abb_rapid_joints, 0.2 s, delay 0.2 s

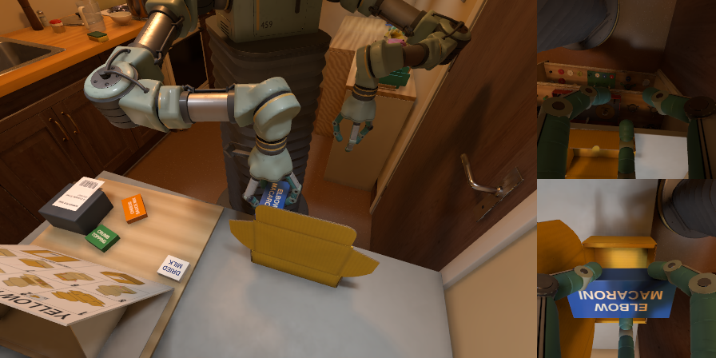R joints 65 41 -73 106 111 -116 -8, 474 -206 190, 0 0 -100, -31 95 0, 66, tips 0 -39 146, 32 16 146, -41 23 147. L joints 70 33 -89 124 -145 112 136, 375 112 182, 0 0 -100, 14 99 0, 41, tips 0 29 146, 24 -14 147, -25 -15 147. Torso joints 485. Base. Camera 819 -387 649, -62 32 -72, 43 90 3
T_ROB_R: MoveAbsJ [65.3,41.2,-73.5,105.9,110.9,-116.0,-8.1], vmax, fine, tool0;
T_ROB_R: g_MoveTo 65.7;
T_ROB_R: Set_thumb [0.0,-38.9,146.2];
T_ROB_R: Set_index [32.3,16.3,145.9];
T_ROB_R: Set_middle [-41.5,23.2,146.9];
T_ROB_L: MoveAbsJ [70.5,33.0,-88.7,124.3,-145.5,111.6,136.1], vmax, fine, tool0;
T_ROB_L: g_MoveTo 41.4;
T_ROB_L: Set_thumb [0.0,28.6,146.4];
T_ROB_L: Set_index [24.5,-14.3,146.8];
T_ROB_L: Set_middle [-25.3,-14.6,146.8];
Set_torso [485.1];
Set_base [0.0,0.0,0.0];

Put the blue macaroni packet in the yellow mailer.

T_ROB_R: MoveAbsJ [58.3,32.4,-71.8,90.5,98.6,-109.5,-18.2], vmax, fine, tool0;
T_ROB_R: g_MoveTo 50.4;
T_ROB_R: Set_thumb [0.0,-32.9,145.2];
T_ROB_R: Set_index [25.3,16.3,144.9];
T_ROB_R: Set_middle [-28.5,15.2,144.9];
T_ROB_L: MoveAbsJ [70.5,33.0,-88.7,124.5,-145.5,111.7,136.3], vmax, fine, tool0;
T_ROB_L: g_MoveTo 41.8;
T_ROB_L: Set_thumb [0.0,28.9,146.4];
T_ROB_L: Set_index [24.7,-14.3,146.8];
T_ROB_L: Set_middle [-25.8,-14.8,146.7];
